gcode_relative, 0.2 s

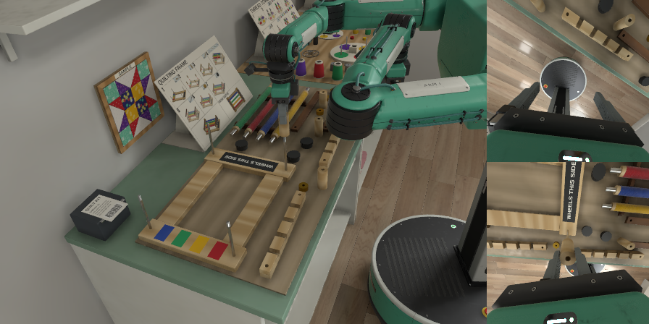R 619 74 1047, 0 0 -100, -9 -100 0, 28. L 316 3 1053, 0 0 -100, 1 -100 0, 110. Base. Camera 576 1081 1677, 14 -78 -61, -99 -9 -10

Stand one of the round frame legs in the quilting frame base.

T1 G91 G1 X0.0 Y-0.3 Z-10.3 A0.0 B0.0 C0.0 S0.1
T2 G91 G1 X0.1 Y0.3 Z0.4
